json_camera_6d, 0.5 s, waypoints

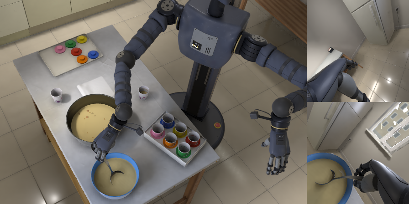R -216 236 1507, -28 69 67, -48 50 -72, 5, tips 15 42 124, 24 66 125, 7 57 125, -10 41 61, -21 41 55. L 439 218 1355, -7 59 80, -3 -81 59, 96, tips 15 12 123, 21 -106 124, 4 -106 125, -13 -107 122, -28 -104 102. Base. Camera 1522, 8 -59 -80
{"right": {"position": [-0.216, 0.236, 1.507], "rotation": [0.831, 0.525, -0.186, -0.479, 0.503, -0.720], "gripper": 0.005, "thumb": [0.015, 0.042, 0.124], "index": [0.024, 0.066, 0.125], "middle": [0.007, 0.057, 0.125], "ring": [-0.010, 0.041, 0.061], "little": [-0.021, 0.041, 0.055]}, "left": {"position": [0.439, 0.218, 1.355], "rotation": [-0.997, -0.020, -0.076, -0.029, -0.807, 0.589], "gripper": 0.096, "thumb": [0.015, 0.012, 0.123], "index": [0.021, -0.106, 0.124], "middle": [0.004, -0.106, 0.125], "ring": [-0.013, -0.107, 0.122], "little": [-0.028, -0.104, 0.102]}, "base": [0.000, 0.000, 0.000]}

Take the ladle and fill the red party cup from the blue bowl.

{"right": {"position": [-0.233, 0.240, 1.532], "rotation": [0.845, 0.393, -0.363, -0.522, 0.461, -0.718], "gripper": 0.000, "thumb": [0.016, 0.045, 0.123], "index": [0.024, 0.063, 0.125], "middle": [0.007, 0.057, 0.124], "ring": [-0.010, 0.041, 0.061], "little": [-0.021, 0.041, 0.055]}, "left": {"position": [0.439, 0.218, 1.355], "rotation": [-0.997, -0.020, -0.076, -0.029, -0.807, 0.589], "gripper": 0.096, "thumb": [0.015, 0.012, 0.123], "index": [0.021, -0.106, 0.124], "middle": [0.004, -0.106, 0.125], "ring": [-0.013, -0.107, 0.122], "little": [-0.028, -0.104, 0.102]}, "base": [0.000, 0.000, 0.000]}
